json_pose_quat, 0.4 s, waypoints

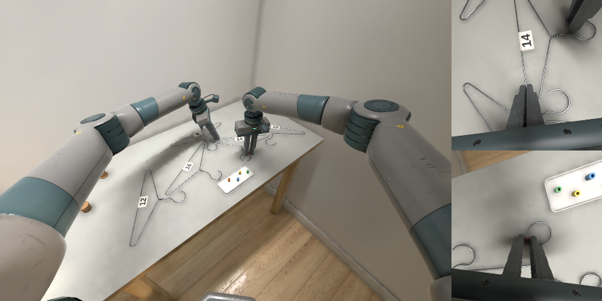R 714 -30 13, 0 -1 -100, -33 95 -1, 13. L 797 129 16, 9 -36 -93, -97 -24 0, 1. Base. Camera 138 10 589, 70 8 -71, 11 -99 0
{"right": {"position": [0.714, -0.030, 0.013], "rotation": [0.000, -0.166, 0.986, -0.003], "gripper": 0.013}, "left": {"position": [0.797, 0.129, 0.016], "rotation": [0.117, 0.774, -0.604, 0.150], "gripper": 0.001}, "base": [0.000, 0.000, 0.000]}

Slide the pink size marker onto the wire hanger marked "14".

{"right": {"gripper": 0.000}, "left": {"position": [0.797, 0.129, 0.015], "gripper": 0.000}}
